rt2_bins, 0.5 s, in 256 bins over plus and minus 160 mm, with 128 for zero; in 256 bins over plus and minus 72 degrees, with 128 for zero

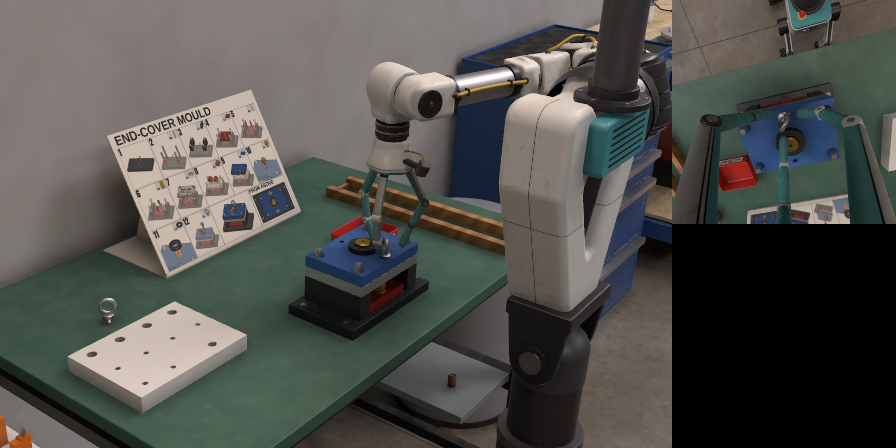R 435 -233 993, 0 0 -100, 69 73 0, 46, tips 0 -29 200, 26 15 200, -26 15 199. Base. Camera -413 1047 1735, 55 -73 -42, -79 -61 3

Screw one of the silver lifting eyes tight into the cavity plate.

0 128 128 128 128 128 128 230 128 141 128 117 121 128 137 122 128 128 128 128
